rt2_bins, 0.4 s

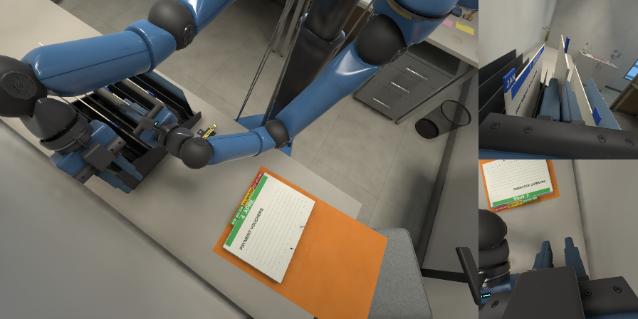R 715 47 319, -8 50 -86, 98 18 1, 22. L 605 -139 273, 17 -98 -5, -97 -17 17, 6. Base. Camera 681 260 760, -34 -19 -92, -69 71 11

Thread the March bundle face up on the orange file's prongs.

0 128 128 128 128 128 128 194 125 146 129 128 128 128 254 128 128 128
